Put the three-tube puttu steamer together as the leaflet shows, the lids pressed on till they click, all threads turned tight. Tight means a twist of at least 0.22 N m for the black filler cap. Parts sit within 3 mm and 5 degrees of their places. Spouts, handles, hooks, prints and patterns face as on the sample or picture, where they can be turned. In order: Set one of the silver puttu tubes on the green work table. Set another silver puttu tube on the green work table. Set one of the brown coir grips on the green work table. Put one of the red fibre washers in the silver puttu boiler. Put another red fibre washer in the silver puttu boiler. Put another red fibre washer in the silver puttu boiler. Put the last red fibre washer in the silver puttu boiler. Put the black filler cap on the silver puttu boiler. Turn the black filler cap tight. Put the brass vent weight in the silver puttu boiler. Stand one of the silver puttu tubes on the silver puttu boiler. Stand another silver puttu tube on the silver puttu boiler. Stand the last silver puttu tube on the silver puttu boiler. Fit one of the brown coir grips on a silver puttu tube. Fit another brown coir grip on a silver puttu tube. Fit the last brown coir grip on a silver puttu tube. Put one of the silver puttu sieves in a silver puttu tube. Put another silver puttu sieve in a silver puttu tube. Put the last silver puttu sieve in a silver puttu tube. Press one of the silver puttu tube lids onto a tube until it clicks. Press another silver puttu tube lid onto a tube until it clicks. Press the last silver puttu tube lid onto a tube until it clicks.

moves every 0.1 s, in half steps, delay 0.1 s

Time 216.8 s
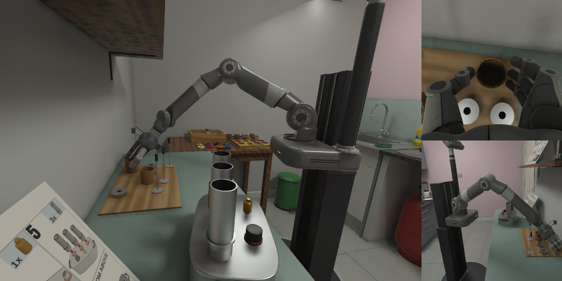C514 R408591486441579482470500595071t500452675i530546678m500546678r470546678e527476500

Rt500504500i500496500m500496500r500496500
R500500502t500505500i500495500m500495500r500495500
hold
R502500502t500505500i500495500m500495500r500495500
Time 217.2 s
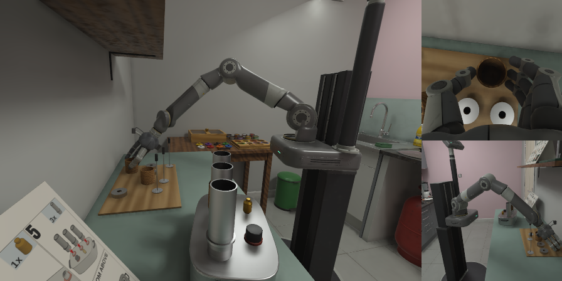C514 R408591486441579482470500595065t500455675i530543678m500543678r470543678e527476500

Rt500505500i500495500m500495500r500495500
Rt500509499
Rt500502500r500498500
Rt500509498i500496499m500495499r500496499
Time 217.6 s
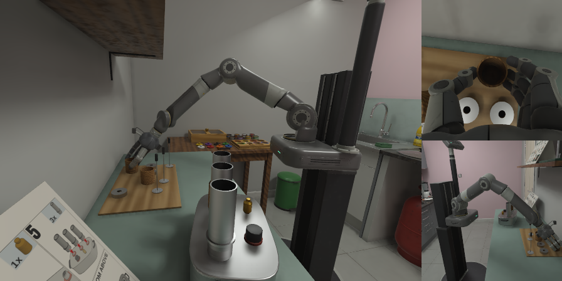C514 R408591486441579482470500595057t500460675i530538678m500540678r470538678e527476500

R500498500t500517496i500491498m500488498r500491498
R500488500t500519495r500491498
R500476500t500515497i500493499
R500460500t500510499i500496500m500489499r500498501
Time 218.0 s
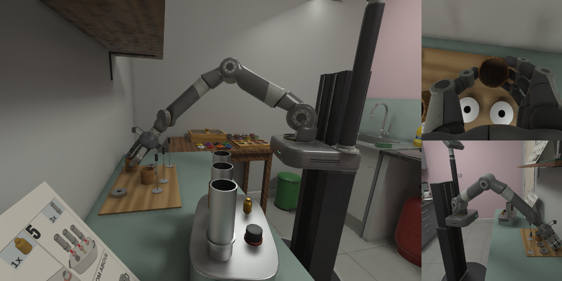C514 R408589486441579482470500595055t500463675i530534677m500541678r470532677e527475500

R500448500t500506500i500498501m500491499r500500501
R500446500t500504500i500499500m500492499r500502501
R500450500t500503500m500493499r500502500
R500470500t500502500i500501500m500494499r500503500
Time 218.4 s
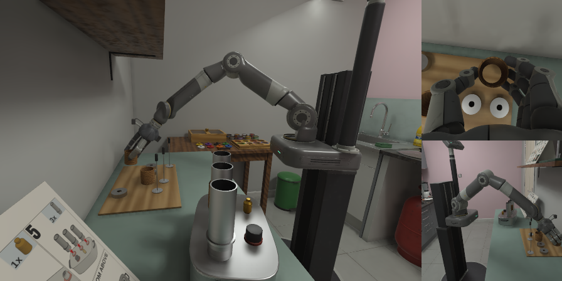C514 R408578486441579482470500595056t500462676i530534678m500541679r470533678e530469497

Rt500501499r500502500
Ri500502500m500495499
Ri500501500
R502498496t500501500r500501500
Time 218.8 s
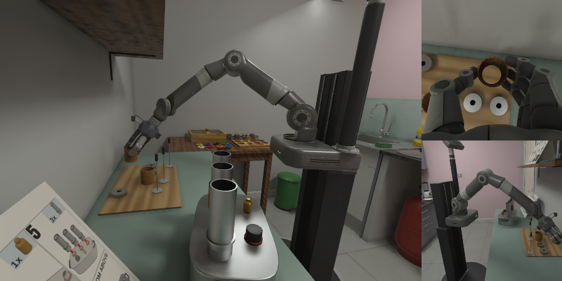C514 R408576486441579482470500595057t500460676i530536678m500540678r470535678e531467496

R508490479500504500500
R516482460500510500500t500502500m500495499
R526472443500516502500t500504499i500499500r500499500
R536466436500520502500
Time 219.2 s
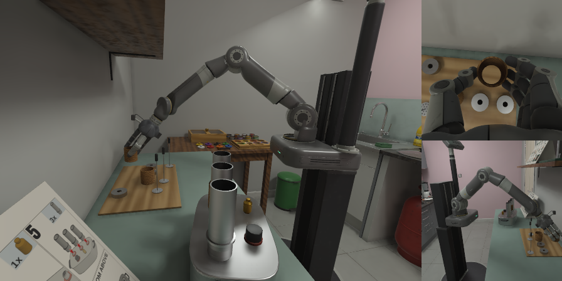C514 R411573480440579484475500597057t500459676i530536678m500540678r470536678e533464492

R540464436500520500500m500495500e534450416
R540462436500520500500t500504500e537456412
R536464442502522500500t500503500m500495500e539462406
R535466446502520500500t500502500m500496499r500501500
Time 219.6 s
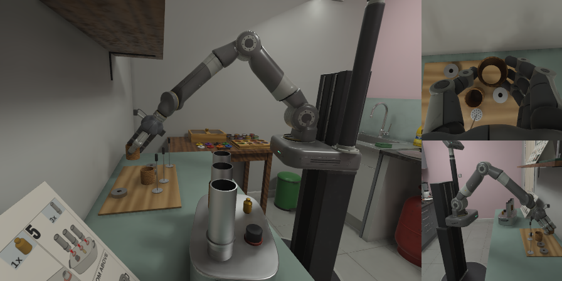C514 R419565466437578494490500600057t500460676i530535678m500540678r470535678e540453474

R531468451500518500500i500501500
R530470455500518500500e540484416
R528472457502518500500t500501500e538488420
R528474457502518500500m500496500
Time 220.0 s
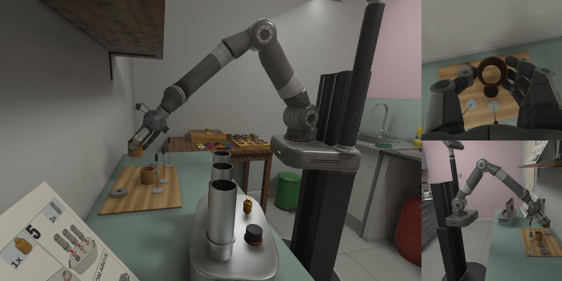C514 R426558456437577502504501600057t500460676i530536678m500540678r470536678e549447456

R526474459502516500500
R526474459502516500500
R528474457502518500500
R528472455502520500500
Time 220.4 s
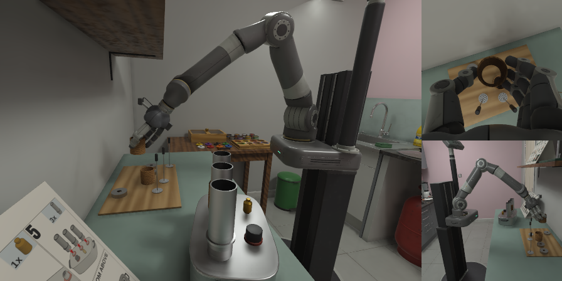C514 R432552447438577511517500599057t500459676i530536678m500540678r470536678e558446439

R527470453502520500500
R531470449502520502500
R536466440502524502500
R539460432502526500500
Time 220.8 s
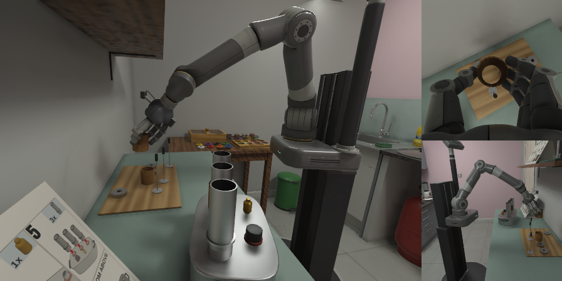C514 R439545436439577520532500595057t500459676i530536678m500540679r470536678e569448424

R540456422502530500500
R542458417502532502500
R543464409502532502500
R545470407502532500500
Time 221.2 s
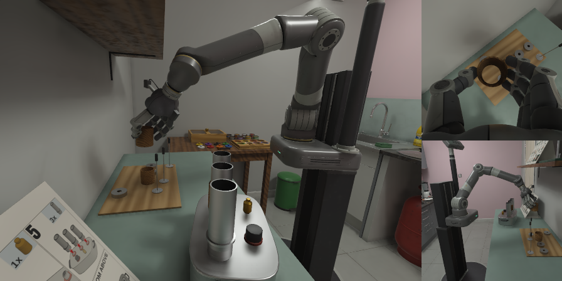C514 R449536419445576534553501585057t500459676i530536678m500540679r470536678e581455407

R547478407502530500500e517550450
R551484408502528500500e514548458
R557486412502528500500e510548461
R562488413502526500500e509544467
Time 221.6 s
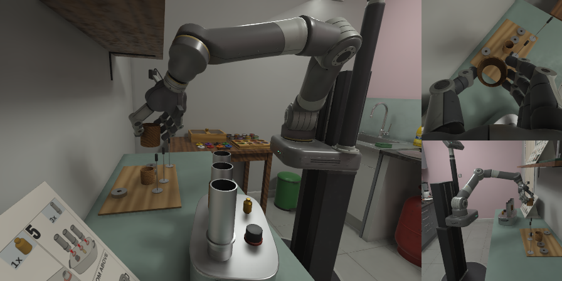C514 R460530398453576546570501571057t500459676i530536678m500540679r470536678e587466396

R564490415502520498500
R564488419502512498500
R564488421502506498500
R568488421
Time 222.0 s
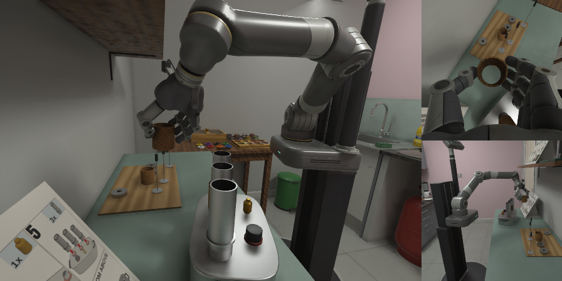C514 R475527380459575552579500562057t500459676i530536678m500540679r470536678e590473390

R568490421
R566488421
R566490421
R568492421
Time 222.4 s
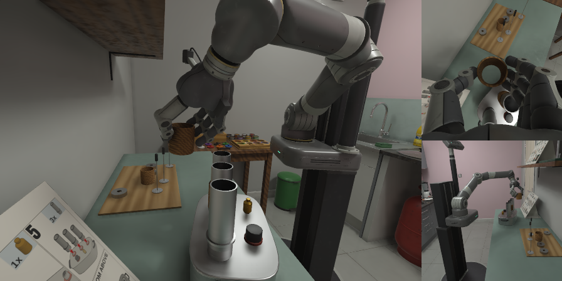C514 R490524362459575552579500561057t500459676i530536678m500540679r470536678e595477387

R568494421
R565496423
R557500428
R548506435
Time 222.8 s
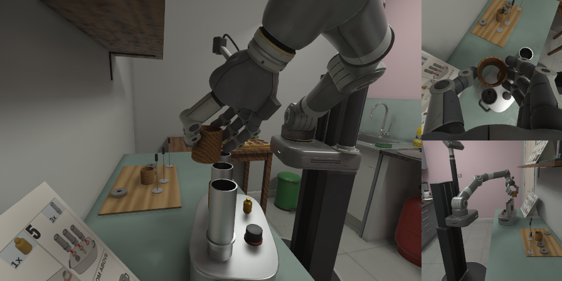C514 R505522344459575552579500561057t500459676i530536678m500540679r470536678e596482384

R533514446
R520520460
R508516479
hold
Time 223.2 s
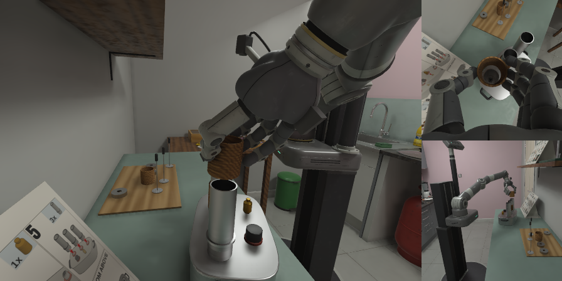C514 R513525333459575553579500561057t500459676i530536678m500540679r470536678e588491382

hold
hold
hold
R502500500500498502500
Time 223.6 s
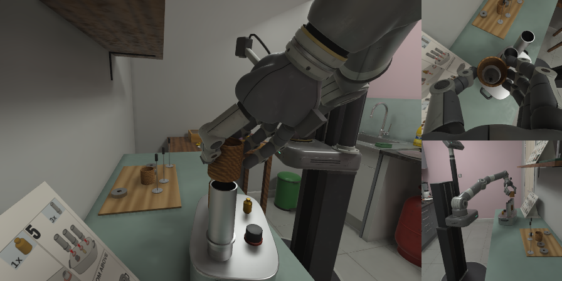C514 R512525333460575553579499561057t500459676i530536678m500540679r470536678e586492382

R508508497507492505500
R514516495511486509500
R510518495509488509500
R504516498505494506500
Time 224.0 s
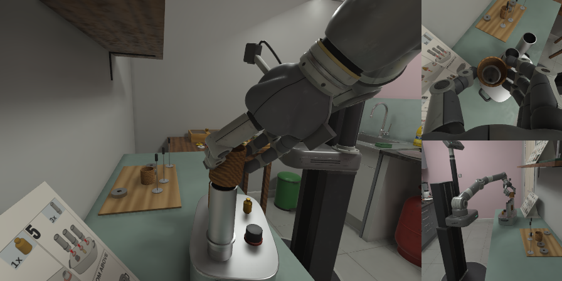C514 R514528332453570553575500566057t500459676i530536678m500540679r470536678e593492381

R498512502
R498510500
R500504502
R498502504
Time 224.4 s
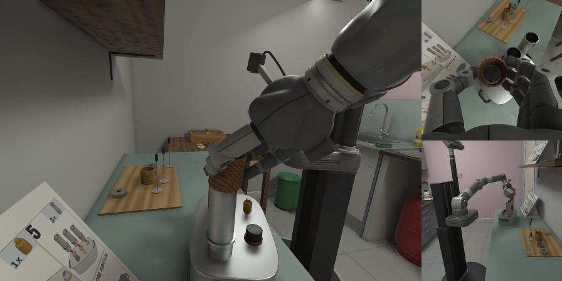C514 R514530332451569554574500567057t500459676i530536678m500540679r470536678e597493380

R496500504
R496500504498500496500
R495502507491500491500
R493502509487500487500
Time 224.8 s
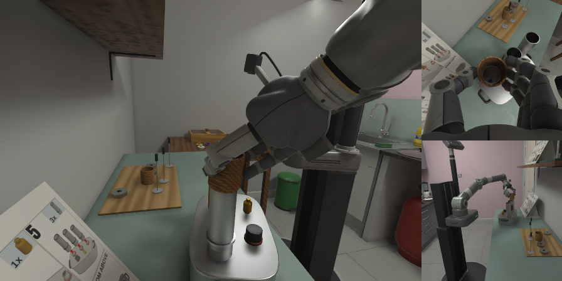C514 R513530333453571553574499567057t500459676i530536678m500540679r470536678e598492380

R497502506487500487500e502464516
R496506504487500489500
hold
hold
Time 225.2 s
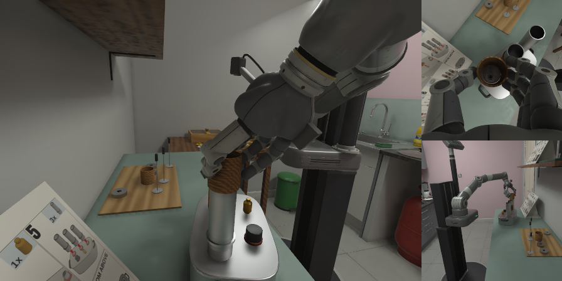C514 R512531334459579545574500567057t500459676i530536678m500540679r470536678e598485383

hold
hold
R498502500t500505499i500499500m500495499r500499500
R498506498t500518496i500492499m500488498r500492499
R498510498t500532490i500485497m500480496r500485497
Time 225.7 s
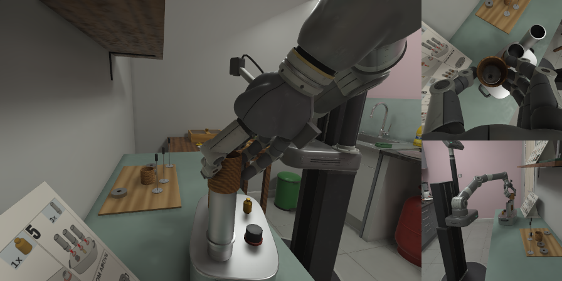C514 R512532334459579545574500567057t500459676i530536678m500540678r470536678e598485383

R498516500t500540484i500480495m500473493r500480495
R500530500t500536486i500482495m500473493r500484496
R500542500t500534488
R498556500t500531490i500485496m500474494r500486497
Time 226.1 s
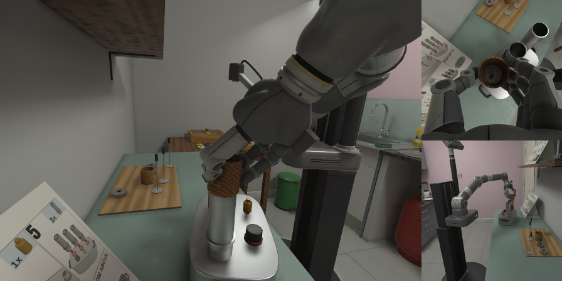C514 R512535334459579545574500567053t500464675i530532677m500540678r470531677e598486382

R498562502t500529490i500486496m500475494r500487496
R498564502t500528491r500488497
R500562502t500527492i500487497m500476495
R500554500
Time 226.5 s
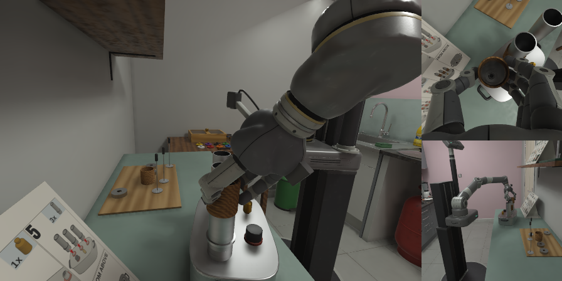C514 R512546334459579545574500567054t500464675i530532677m500540678r470531677e600489381

R500548500
R500542502t500527492r500489498
R500534502t500526492i500488497m500477495
R498530500
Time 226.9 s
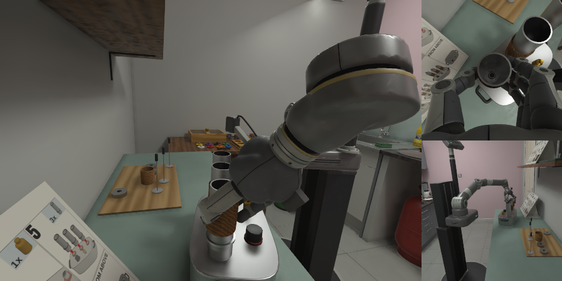C514 R512555334459579545574500567054t500463675i530532677m500540678r470531677e601492380

R498528502
R498528502
R498526502
R498524502m500481496
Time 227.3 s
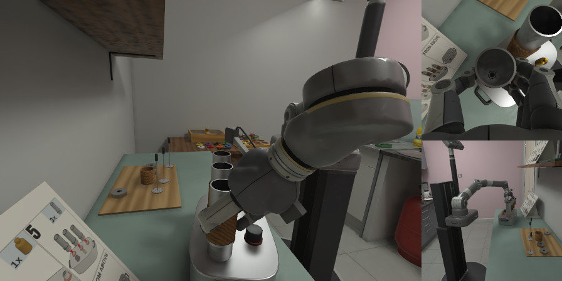C514 R512559334459579545574500568054t500463675i530532677m500540678r470531677e602494379

hold
hold
R500516502t500520495i500491498m500485498r500492498
R500510500t500507499i500497500m500495500r500497500
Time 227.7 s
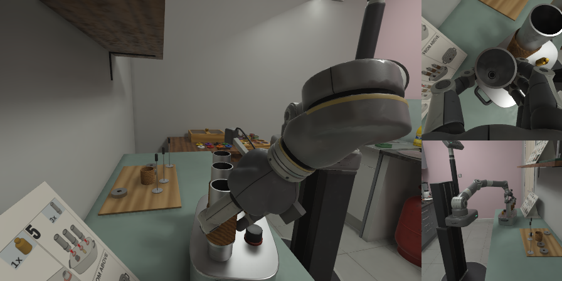C514 R512559334459580545574500568054t500463675i530532677m500540678r470532677e602494379

R502506500t500499500i500501500m500501500r500501500
R502500502t500498500i500502500m500502500r500502500
Rt500497500i500503500m500503500r500504500
R502498504t500496500i500504500m500504500r500505500
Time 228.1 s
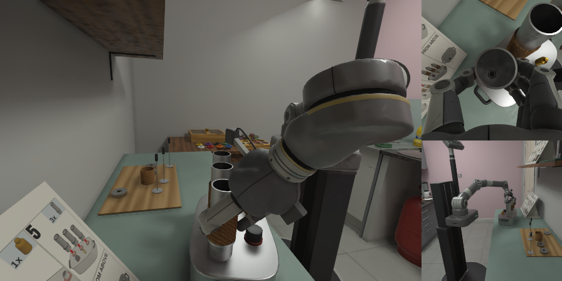C514 R512559334459580545574500567059t500461675i530535678m500543679r470533677e602494379

R502498504t500494500i500508499r500508500
R502494502t500494501i500506500m500501500
R500478502t500497500m500497499
R500458502
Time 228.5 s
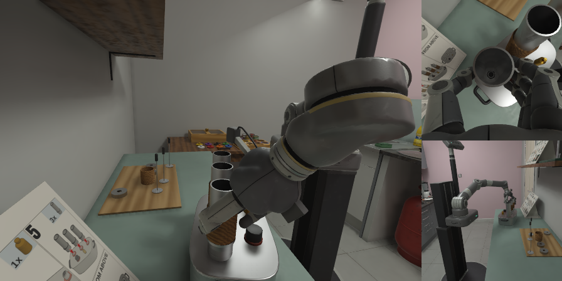C514 R513558334459579545574500567067t500455676i530542678m500545679r470541677e603493379

R500438500r500501501
R500426500m500499500r500501501
R500418502500498500500
R498414504500496500500
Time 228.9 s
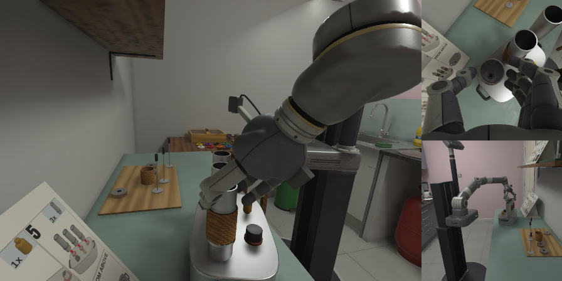C514 R513544334459579545574500568064t500455675i530542678m500543678r470542678e602488381

R493424513500490500500
R482438526500484500500
R470448543502478500500
R459454556502474500500
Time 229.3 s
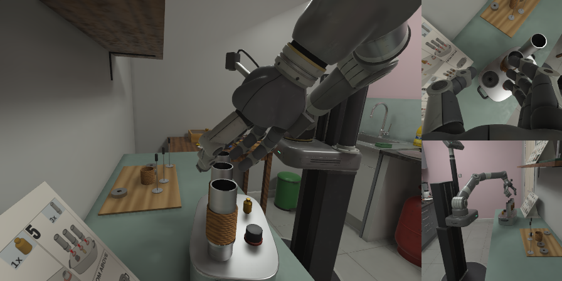C514 R510528338455580540566500575064t500455675i530542678m500542678r470542678e603479385

R451462571500470500500
R446470582500466500500
R445476588500464502500
R447480588498462502500
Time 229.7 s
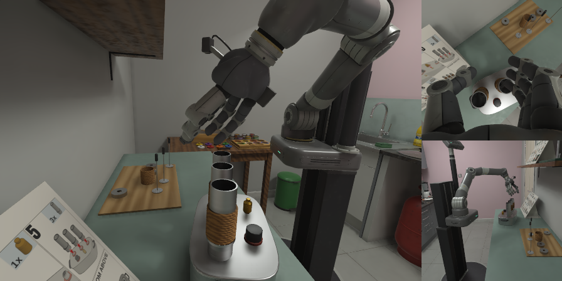C514 R498520354447580529546499589064t500455675i530542678m500542678r470542678e610462396

R450484587500462500500
R452488587500464500500
R452490585500464502500
R456490583500464502500
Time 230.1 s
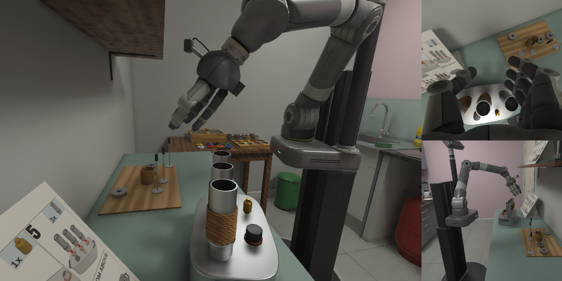C514 R487517373440579512519500598064t500455675i530542678m500542678r470542678e610445415

R460492584500464500500
R460492586500464500500
R462494584498464500500
R464496582498464500500
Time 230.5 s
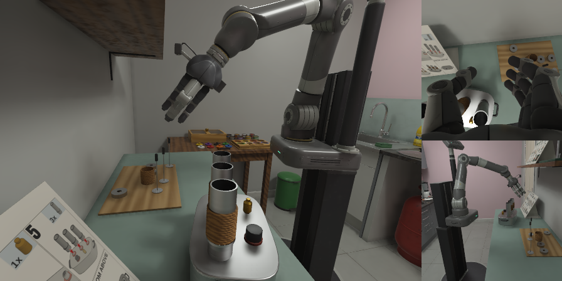C514 R477515392439579495490499600064t500455675i530542678m500542678r470542678e604433437

R468496578500468500500
R471496569500472500500
R476498561500472500500
R478500557500474500500
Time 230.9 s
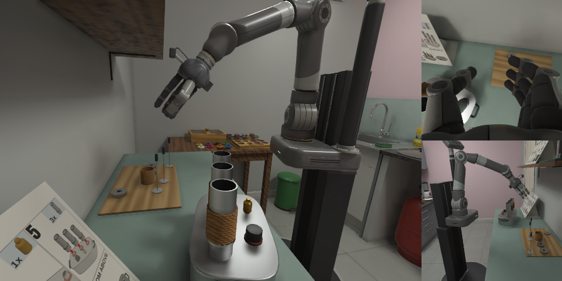C514 R470514408442579480466500594064t500455675i530542678m500542678r470542678e597428457

R478502557500476500500
R477504555500476500500
R475506553500476500500
R475506553500476500500
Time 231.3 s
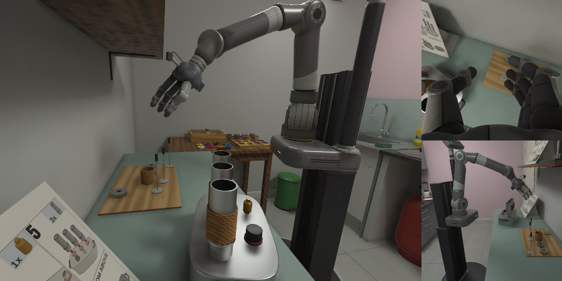C514 R466515420447579469449500586064t500455675i530542678m500542678r470542678e594428461

R473508555500474500500
R470512561500470500500
R466516566500468500500
R461522568500468500500
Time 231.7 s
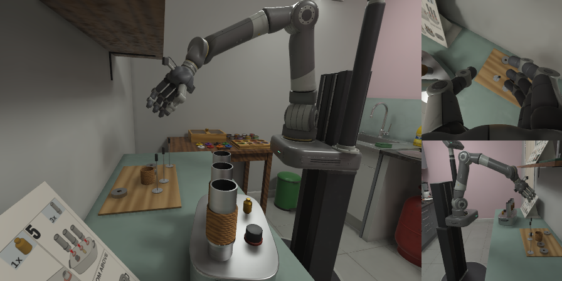C514 R459517433455579459433500574064t500455675i530542678m500542678r470542678e586430458

R459528570500466500500
R455534569500464500500
R450540567498462502500
R448548563498462502500
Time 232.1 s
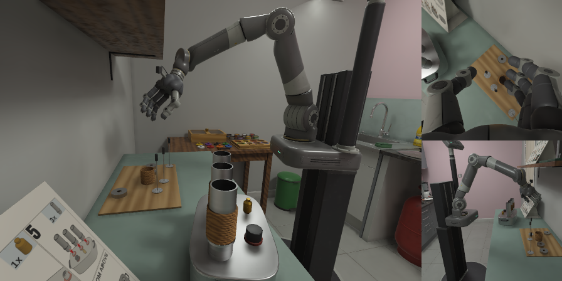C514 R450524447468579448415500553064t500455675i530542678m500542678r470542678e565437456

R448554560500464500500
R447562552500464500500
R448570545498464500500e398592544
R452580539498466500500
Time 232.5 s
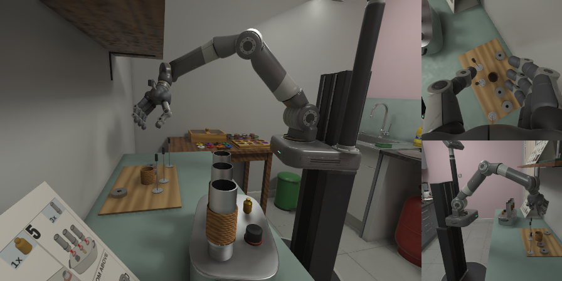C514 R439537460484579441404500526064t500455675i530542678m500542678r470542678e541453464

R459586528500466502500
R471586513500468502500
R484584500500472502500
R497582488500474502500
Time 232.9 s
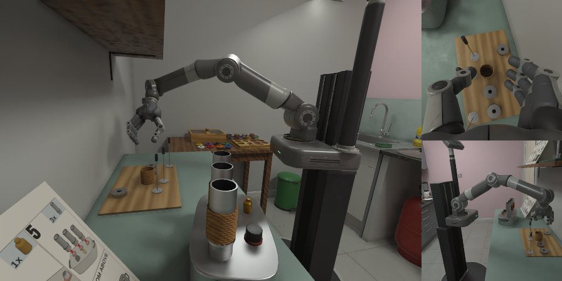C514 R431556465500579439400501500064t500455675i530542678m500542678r470542678e522475474

R510576479500474502500
R519566474500476500500
R521552474500482500500
R516530482500490500500
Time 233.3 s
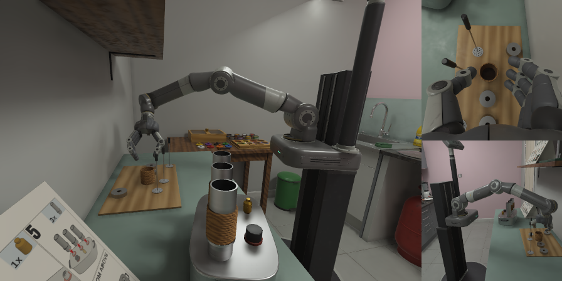C514 R434572460512579439402500481064t500455675i530542678m500542678r470542678e516488476

R508510495
hold
hold
R498520500500490500500t500498500i500503500m500503500r500503500
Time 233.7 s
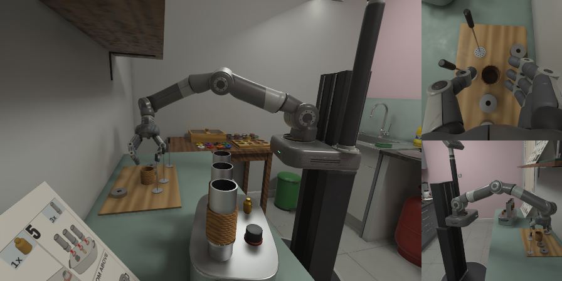C514 R435575459513579440402500479064t500455675i530542678m500542678r470542678e516489474

R498540498500482500500t500496500i500504500m500504500r500504500
R498550498500480500500i500504500
R498544498500480500500
R500538500500486500500
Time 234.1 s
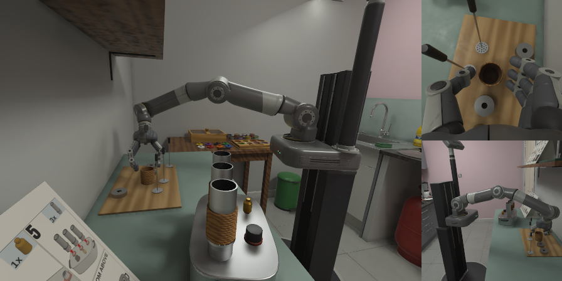C514 R435583458521579442406500466070t500452675i530546678m500546678r470546678e513498476

R498534500
R500526500
R500518500
R500510500
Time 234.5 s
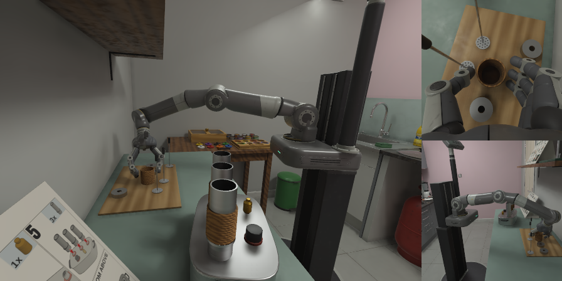C514 R435590458524579443408500462071t500451675i530546678m500546678r470546678e511507478

R500504500
hold
hold
Rt500505500i500495500m500495500r500495500
hold
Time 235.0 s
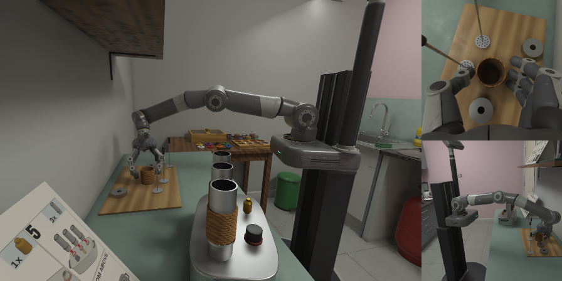C514 R435591458524579443407500462071t500451675i530546678m500546678r470546678e511507478

Ri500495500m500495500r500495500
Rt500505500i500495500m500495500r500495500
Rt500505500i500496500
Rt500504500i500498500m500498500
